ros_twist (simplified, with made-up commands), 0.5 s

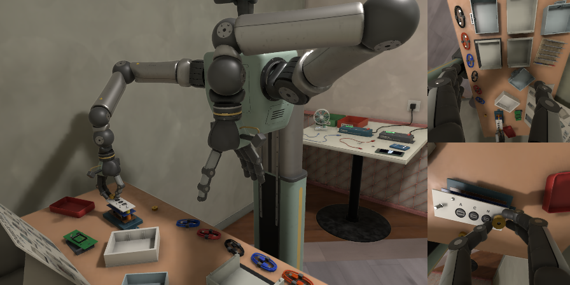R 474 -339 97, 0 0 -100, 47 -89 0, 22, tips 0 -20 145, 23 15 146, 0 19 148, -23 78 145. L 415 323 349, 1 1 -100, 100 0 1, 126, tips 0 76 145, 23 -74 147, 0 -74 147, -23 -74 147. Base. Camera 812 806 645, -57 -77 -30, -79 61 -5

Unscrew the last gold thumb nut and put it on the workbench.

right_twist: {linear: {x: 0.003, y: 0.012, z: 0.001}, angular: {x: -0.03, y: -0.01, z: -2.04}}
right_gripper: {position: 0.032}
right_thumb: {thumb_x: 0.000, thumb_y: -0.007, thumb_z: 0.000}
right_index: {index_x: 0.000, index_y: 0.012, index_z: 0.002}
right_middle: {middle_x: 0.000, middle_y: 0.009, middle_z: -0.002}
right_ring: {ring_x: 0.000, ring_y: 0.047, ring_z: -0.029}
left_twist: {linear: {x: 0.000, y: 0.000, z: 0.000}, angular: {x: 0.00, y: 0.00, z: 0.00}}
left_gripper: {position: 0.126}
left_thumb: {thumb_x: 0.000, thumb_y: 0.000, thumb_z: 0.000}
left_index: {index_x: 0.000, index_y: 0.000, index_z: 0.000}
left_middle: {middle_x: 0.000, middle_y: 0.000, middle_z: 0.000}
left_ring: {ring_x: 0.000, ring_y: 0.000, ring_z: 0.000}
cmd_vel: {linear: {x: 0.000, y: 0.000}, angular: {z: 0.000}}
